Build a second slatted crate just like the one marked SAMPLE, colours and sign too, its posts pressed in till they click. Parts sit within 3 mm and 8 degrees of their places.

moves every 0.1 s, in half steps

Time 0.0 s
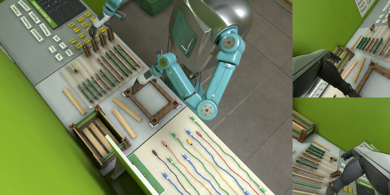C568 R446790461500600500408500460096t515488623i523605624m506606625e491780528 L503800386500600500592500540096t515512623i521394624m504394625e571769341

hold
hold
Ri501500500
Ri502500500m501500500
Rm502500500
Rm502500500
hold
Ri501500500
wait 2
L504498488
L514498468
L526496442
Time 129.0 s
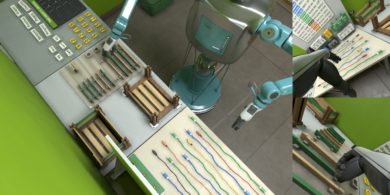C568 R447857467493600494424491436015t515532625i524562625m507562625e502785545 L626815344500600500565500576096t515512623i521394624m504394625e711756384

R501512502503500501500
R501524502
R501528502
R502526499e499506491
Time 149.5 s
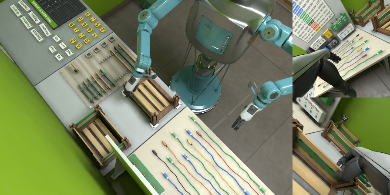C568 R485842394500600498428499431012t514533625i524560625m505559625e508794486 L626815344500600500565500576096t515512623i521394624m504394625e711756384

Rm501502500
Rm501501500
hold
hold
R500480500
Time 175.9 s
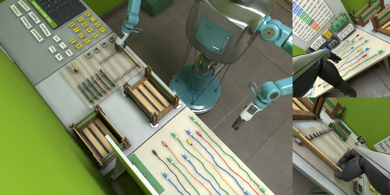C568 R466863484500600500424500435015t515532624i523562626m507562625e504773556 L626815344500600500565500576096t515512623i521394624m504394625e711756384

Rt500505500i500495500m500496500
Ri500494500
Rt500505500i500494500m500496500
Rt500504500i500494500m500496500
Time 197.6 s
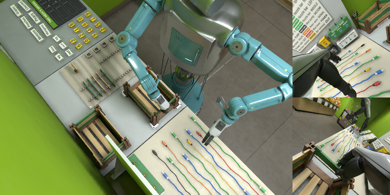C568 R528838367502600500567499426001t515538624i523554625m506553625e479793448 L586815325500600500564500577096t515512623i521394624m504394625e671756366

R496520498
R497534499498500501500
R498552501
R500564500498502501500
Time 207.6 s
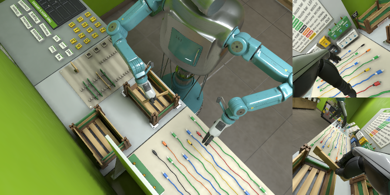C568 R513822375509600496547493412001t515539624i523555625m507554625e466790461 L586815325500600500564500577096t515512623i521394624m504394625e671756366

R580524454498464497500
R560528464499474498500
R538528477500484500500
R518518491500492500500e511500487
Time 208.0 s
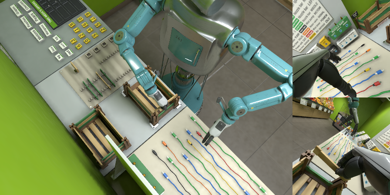C568 R527828367511599498563492423001t515539624i523555625m507554625e476792450 L586815325500600500564500577096t515512623i521394624m504394625e671756366

Rt500515495i499494498m498491496
R500502500
hold
hold
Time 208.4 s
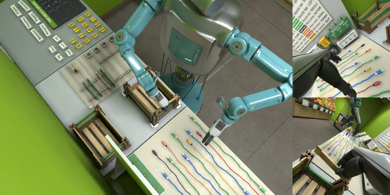C568 R528829367511599498564492424001t515539625i523556625m505554625e476791449 L586815325500600500564500577096t515512623i521394624m504394625e671756366

hold
R499504498501496502500
R501508497503490505500
R502514499501492506500
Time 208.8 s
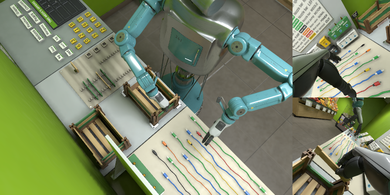C568 R528830367508600500568494427001t515539625i523556625m505554625e477791448 L586815325500600500564500577096t515512623i521394624m504394625e671756366

R500516500
R497514499
R496512498
R499510498498500504500
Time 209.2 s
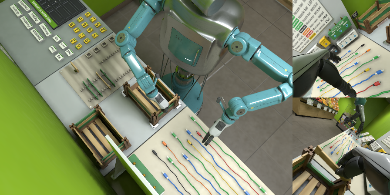C568 R527833366507600499568495427001t515539625i523555625m505554625e477792448 L586815325500600500564500577096t515512623i521394624m504394625e671756366

R503510501495500508500
R501508502494500506500
hold
R500502500
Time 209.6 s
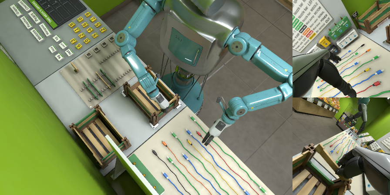C568 R527834367504600496568495427001t515539625i523555625m505554625e477792449 L586815325500600500564500577096t515512623i521394624m504394625e671756366

hold
hold
hold
R497500499500498500500
R496500500500496500500
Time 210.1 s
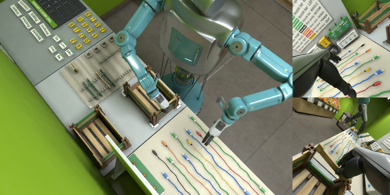C568 R527835366504600497569495428001t515539625i523555625m505554625e477792449 L586815325500600500564500577096t515512623i521394624m504394625e671756366

R496500500499494503500
R497502502499494503500t499515495
R498502501498496504500
R500502500498500504500
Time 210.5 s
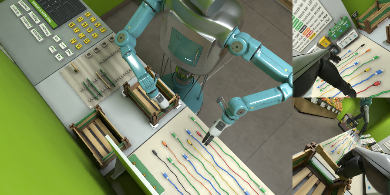C568 R527835367502600496571495430001t515539625i523556625m505554625e477792449 L586815325500600500564500577096t515512623i521394624m504394625e671756366

hold
R500500500498500501500
hold
hold
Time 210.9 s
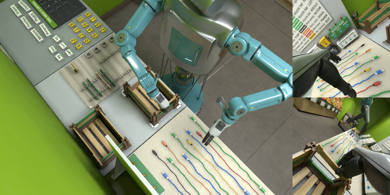C568 R527835367502600495571495430001t515539625i523556625m505554625e477792449 L586815325500600500564500577096t515512623i521394624m504394625e671756366

R502504499495500508500
R504508500492500514500
R504506500496500512500
R503504501
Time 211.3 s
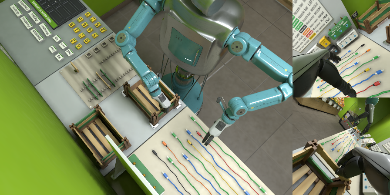C568 R527836367494599492571498430001t515539625i523556625m505554625e477792449 L586815325500600500564500577096t515512623i521394624m504394625e671756366

R501506502503500498500
R500508500504500495500
R498508497
R497510495
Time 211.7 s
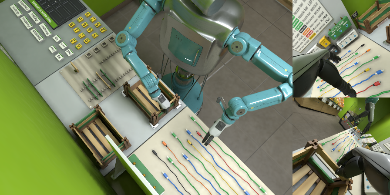C568 R527838367496600494571498430001t515539625i523556625m505554625e478793448 L586815325500600500564500577096t515512623i521394624m504394625e671756366

R496520498498500501500
R497532499
R497548499498500501500
R497556499499500503500
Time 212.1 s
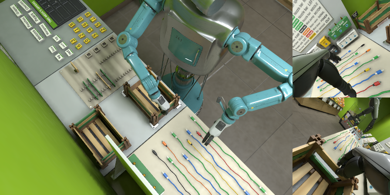C568 R527845367496600493571498430001t515539625i523556625m505554625e479795449 L586815325500600500564500577096t515512623i521394624m504394625e671756366

R497546499498500504500
R497530499t499511496i499495498m500494497
Rt499504499i500498500m500498499
R498506497500500500500t500499500i500501500m500501500
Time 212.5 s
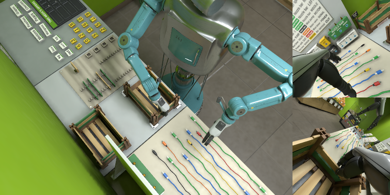C568 R527850367495600492571498430002t515538625i524556626m505554626e480798450 L586815325500600500564500577096t515512623i521394624m504394625e671756366

Rt500499500i500501500m500501500
Rt500498500i500502500m500502500
Rt500498500i500503500m500502500
Rt500494500i500505500m500505500
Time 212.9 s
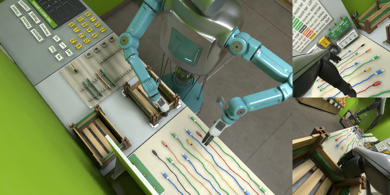C568 R527850366495600492571498430007t515535625i524559626m505557626e481798450 L586815325500600500564500577096t515512623i521394624m504394625e671756366

Rt500496500i500503500
Rt500497499m501504500
Rt500500499
hold
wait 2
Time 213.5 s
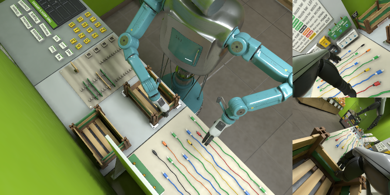C568 R527850366495600492571498430014t515532624i524561626m506561626e481798450 L586815325500600500564500577096t515512623i521394624m504394625e671756366

R498480501
R497456502
R487430505500506500500
R472416512502512499500e461462509
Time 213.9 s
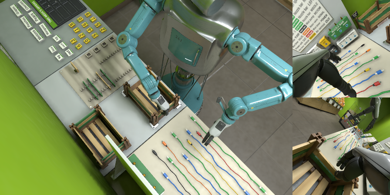C568 R526842367495600492570498429014t515532624i524561626m506561626e478795450 L586815325500600500564500577096t515512623i521394624m504394625e671756366

R446426523501522497500e452466529
R422446530501532497500
R409468536501538497500
R410484537501538497500
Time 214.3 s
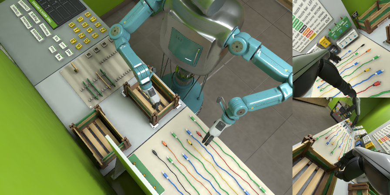C568 R511829373495600493554497416014t515532624i524561626m506561626e467790459 L586815325500600500564500577096t515512623i521394624m504394625e671756366

R410496537501538497500
R409502536501538497500
R408508537502538499500
R408512537502538499500
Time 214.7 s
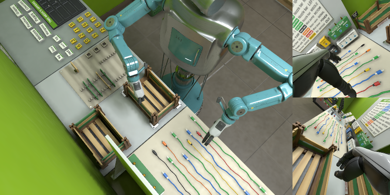C568 R492830381495600495528496404014t515532624i524561626m506561626e461790473 L586815325500600500564500577096t515512623i521394624m504394625e671756366

R410516537501538497500
R410518537501538497500
R408520537501538497500e487496552
R408524537502538499500e488494547
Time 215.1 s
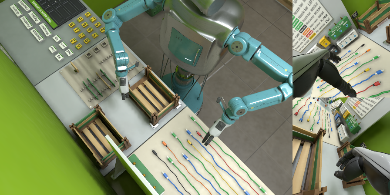C568 R472833389496600497500497400014t515532624i524561626m506561626e458790485 L586815325500600500564500577096t515512623i521394624m504394625e671756366

R408526537502538499500
R408526537501538497500
R410528537501538497500
R410532537500538500500
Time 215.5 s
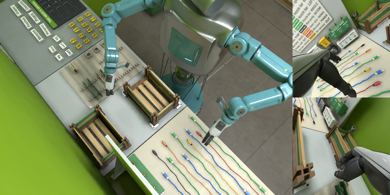C568 R453839396497600498472498404014t515532624i524561626m506561626e456790493 L586815325500600500564500577096t515512623i521394624m504394625e671756366

R408534537500538500500
R408534537501538497500
R409536538501538497500
R410538537500538500500
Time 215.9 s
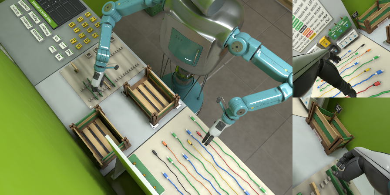C568 R433846404499600499446499416014t515532624i524561626m506561626e457791497 L586815325500600500564500577096t515512623i521394624m504394625e671756366

R410542537500538500500
R414544535501536497500e503504489
R432538527502528499500
R456528517500518500500
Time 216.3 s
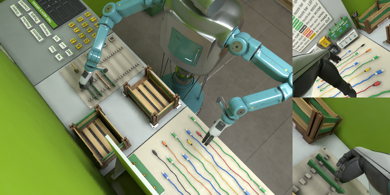C568 R416855412500600500427500432014t515532624i524561626m506561626e458793496 L586815325500600500564500577096t515512623i521394624m504394625e671756366

R481518507500510500500
hold
hold
R498500501
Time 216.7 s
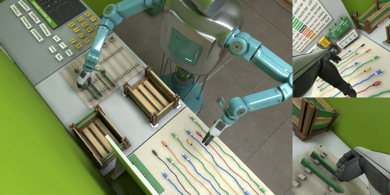C568 R413857412501600500424501435014t515532624i524561626m506561626e458794494 L586815325500600500564500577096t515512623i521394624m504394625e671756366

hold
hold
hold
R500510500499500503500
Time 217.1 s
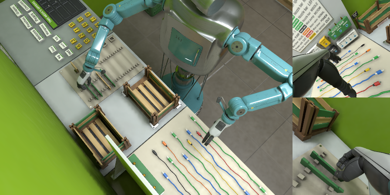C568 R413857413500600500424500435014t515532624i524561626m506561626e458794495 L586815325500600500564500577096t515512623i521394624m504394625e671756366

R501522502
R501528502
R502526499
R502516499
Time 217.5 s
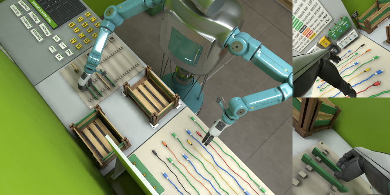C568 R413863413500600500424500435014t515532624i524561626m506561626e460796494 L586815325500600500564500577096t515512623i521394624m504394625e671756366

hold
hold
Rt500502500i500497500m500497500
Rt500504500i500494500m500494500
hold
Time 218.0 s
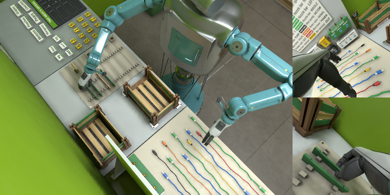C568 R413863413499600500424499435008t515535624i524557626m506558626e460796494 L586815325500600500564500577096t515512623i521394624m504394625e671756366

Rt500504500i500494499m500494499
Rt500504500i500494499m500494499
Rt500501500i500498500m500499500
Rt501506498i499498499m500498499
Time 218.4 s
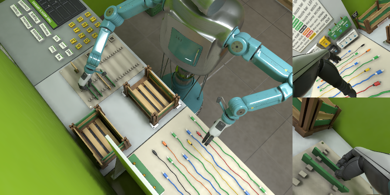C568 R413863413499600500424499435003t515535625i524554626m506554626e460796494 L586815325500600500564500577096t515512623i521394624m504394625e671756366

Rt501513495i498496498m500496497
Rt502516494i498493497m500494496
Rt501514495
Rt501514495i499492497m499492497
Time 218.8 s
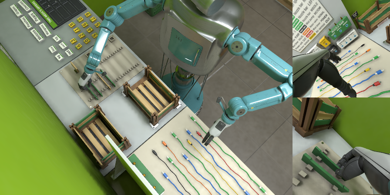C568 R413863413499600500424499435001t515538624i523554625m507554625e460796494 L586815325500600500564500577096t515512623i521394624m504394625e671756366

hold
hold
R500484500
R502464499
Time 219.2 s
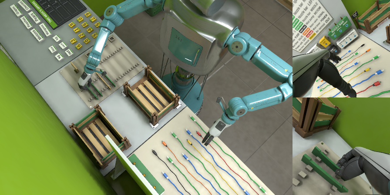C568 R413861413499600500424499435001t515538624i524554625m506554625e459796494 L586815325500600500564500577096t515512623i521394624m504394625e671756366

R515444494500494500500
R536432486499486498500
R557430478501478497500
R573436470501470497500
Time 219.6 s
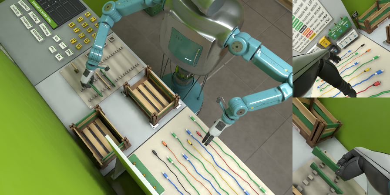C568 R422847409500600500432500426001t515538624i524554625m506554625e457791497 L586815325500600500564500577096t515512623i521394624m504394625e671756366

R584444466501466497500
R590450463501464497500e491482493
R591456462501464497500
R591460462501464497500
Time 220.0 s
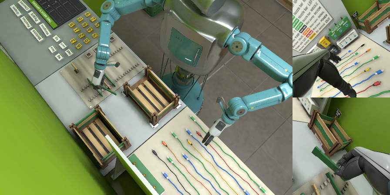C568 R441836401501600500454501411001t515538624i524554625m506554625e456788497 L586815325500600500564500577096t515512623i521394624m504394625e671756366

R594464462500462496500
R596466461500462496500
R593468461501462497500
R593470461501462497500
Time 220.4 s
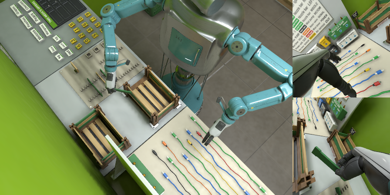C568 R461829393502600501480501402001t515538624i524554625m506554625e456788490 L586815325500600500564500577096t515512623i521394624m504394625e671756366

R593472461499464498500
R596476461499464498500
R594478462501462497500e508494444
R594480462501462497500
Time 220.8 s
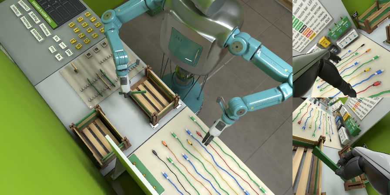C568 R481824385503600502507502400001t515538624i524554625m506554625e457788479 L586815325500600500564500577096t515512623i521394624m504394625e671756366

R593482461500464496500
R593484461500464496500
R593488461499464498500
R594492462499462498500
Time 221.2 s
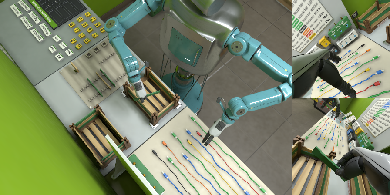C568 R501821377504600503534501406001t515538624i524554625m506554625e462787465 L586815325500600500564500577096t515512623i521394624m504394625e671756366

R594498462501462497500
R593502461501464497500
R591514462499464498500
R586526465499466498500
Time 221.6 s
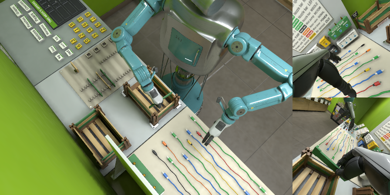C568 R521823369505600504558501419001t515538624i524554625m506554625e472788451 L586815325500600500564500577096t515512623i521394624m504394625e671756366

R560532476499478498500
R531534489499488498500
R511524496
hold
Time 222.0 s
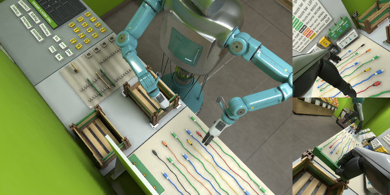C568 R528829367505600505565500424001t515538624i524554625m506554625e479790446 L586815325500600500564500577096t515512623i521394624m504394625e671756366

hold
hold
hold
R499506503493500497500
R499510503487500494500
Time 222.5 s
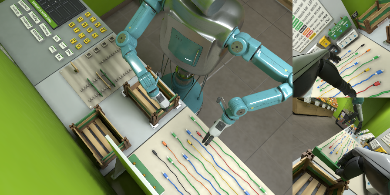C568 R528830367507600502565497424001t515538624i524554625m506554625e478791447 L586815325500600500564500577096t515512623i521394624m504394625e671756366

R499514503490502494500
R498514501
R498514497
R497512495
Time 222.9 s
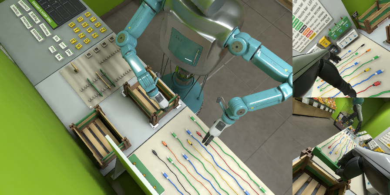C568 R527832366509600498564493423001t515538624i524554625m506554625e478794449 L586815325500600500564500577096t515512623i521394624m504394625e671756366

R499510498496500505500
R501510502494500506500e493498504
R502508503496500505500e495498503
R501504502498500504500
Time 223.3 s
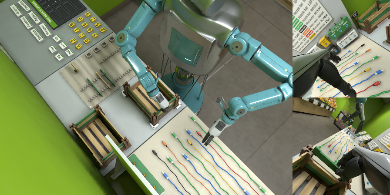C568 R527834367505600495564493424001t515538624i524554625m506554625e477794450 L586815325500600500564500577096t515512623i521394624m504394625e671756366

R500502500
hold
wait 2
R500506500499500503500
R500512500496498505500
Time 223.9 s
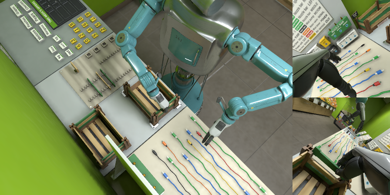C568 R527835367504600495564494424001t515538624i524554625m506554625e477794450 L586815325500600500564500577096t515512623i521394624m504394625e671756366

R501510502
R502506503500500500500
R501506502502502496500
R500508500504500495500
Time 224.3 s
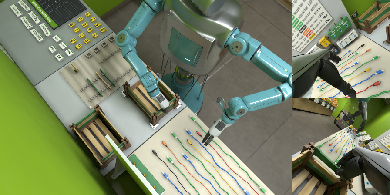C568 R528837367503600494565493424001t515538624i524554625m506554625e477795451 L586815325500600500564500577096t515512623i521394624m504394625e671756366

R498508497
R495508496500500500500
R496514498497500502500
R498520501498500504500
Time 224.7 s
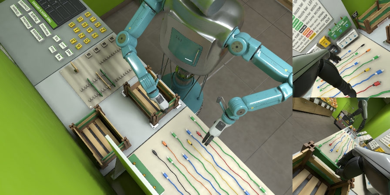C568 R527839366504600494565493424001t515538624i524554625m506554625e478796451 L586815325500600500564500577096t515512623i521394624m504394625e671756366

R498520501
R499514498t501510497i498494498m500494497
R499508498498500501500t500504499i499498499m500498499
Rt500499500i500501500m500501500
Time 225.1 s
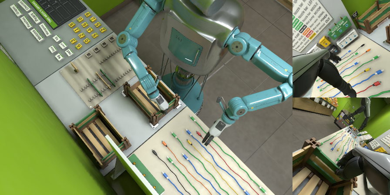C568 R527842366503600493565493424001t516537624i524554625m507554625e479797451 L586815325500600500564500577096t515512623i521394624m504394625e671756366

Rt500499500
Rt500498500i500502500m500502500
Rt500498500i500502500m500503500
Rt500496500i500504500m500504500
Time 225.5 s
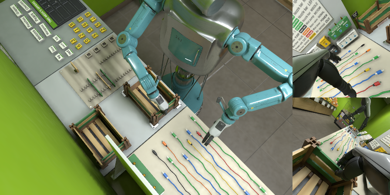C568 R527842366503600493565493424006t515535624i524556625m507556626e479797451 L586815325500600500564500577096t515512623i521394624m504394625e671756366

Rt500497500i500505500m500505500
Rt500499500
hold
hold
